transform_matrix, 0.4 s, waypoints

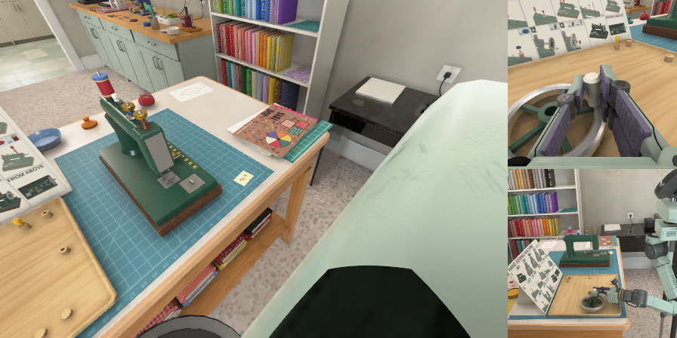R 591 318 56, 89 -42 -16, -43 -90 -7, 18. Base. Head -46 46. Camera 213 -58 477, 49 -50 -72, -72 -70 0
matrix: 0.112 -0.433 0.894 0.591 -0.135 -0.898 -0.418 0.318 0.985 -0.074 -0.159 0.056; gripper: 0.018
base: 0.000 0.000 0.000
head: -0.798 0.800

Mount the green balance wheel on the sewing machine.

matrix: 0.027 -0.351 0.936 0.608 -0.556 -0.783 -0.278 0.290 0.831 -0.513 -0.216 0.157; gripper: 0.000
head: -0.800 0.801
